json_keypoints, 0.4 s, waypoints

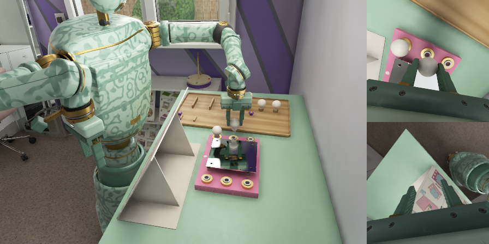R 395 -373 281, 0 0 -100, -99 17 0, 53. L 526 173 111, 0 -2 -100, 85 52 -1, 38. Base. Camera 891 -660 700, -50 68 -54, 83 56 -7
{"right": {"points": [395.4, -373.4, 401.2, 431.4, -379.6, 281.2, 359.3, -367.0, 281.2]}, "left": {"points": [525.7, 175.1, 231.4, 550.2, 187.8, 111.1, 501.0, 157.9, 111.7]}, "base": [0.0, 0.0, 0.000]}

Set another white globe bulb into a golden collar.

{"right": {"points": [395.3, -373.0, 401.3, 431.3, -379.1, 281.3, 359.2, -366.5, 281.3]}, "left": {"points": [525.9, 169.2, 223.8, 546.7, 178.9, 103.6, 505.6, 154.0, 104.1]}, "base": [0.2, -0.1, 0.000]}
